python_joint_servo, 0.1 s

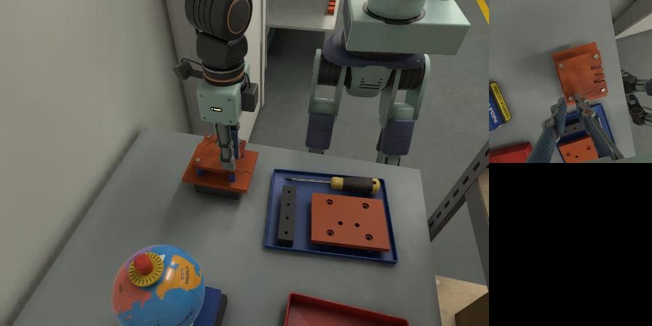R joints 44 45 10 85 -10 51 66, 486 -344 130, 0 -1 -100, -99 10 -1, 20. Torso joints 396. Base. Camera 902 -241 589, -65 -12 -75, -15 99 -3
arm.servo_j([0.764, 0.782, 0.182, 1.481, -0.173, 0.885, 1.148])
arm.gripper.move(0.020)
torso.move(0.396)
base.move(0.000, 0.000, 0.000)

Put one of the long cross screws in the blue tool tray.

arm.servo_j([0.764, 0.788, 0.180, 1.482, -0.174, 0.878, 1.147])
